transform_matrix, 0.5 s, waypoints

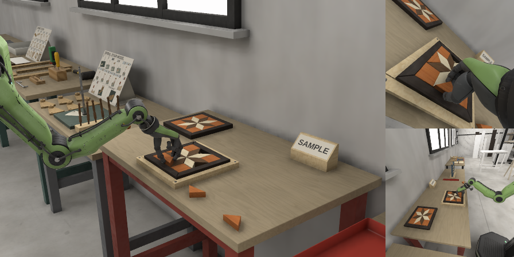R 615 -91 49, 5 -10 -99, 94 34 2, 25, tips 15 26 124, 24 67 125, 6 66 125, -11 43 56. Base. Camera 380 -1517 683, 21 92 -34, 97 -24 -4
matrix: -0.339 0.939 0.052 0.615 0.935 0.342 -0.096 -0.091 -0.108 0.016 -0.994 0.049; gripper: 0.025; thumb: 0.015 0.026 0.124; index: 0.024 0.067 0.125; middle: 0.006 0.066 0.125; ring: -0.011 0.043 0.056
base: 0.000 0.000 0.000

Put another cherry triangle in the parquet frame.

matrix: -0.339 0.939 0.052 0.615 0.935 0.343 -0.095 -0.091 -0.107 0.017 -0.994 0.049; gripper: 0.034; thumb: 0.015 0.021 0.124; index: 0.024 0.072 0.125; middle: 0.006 0.071 0.125
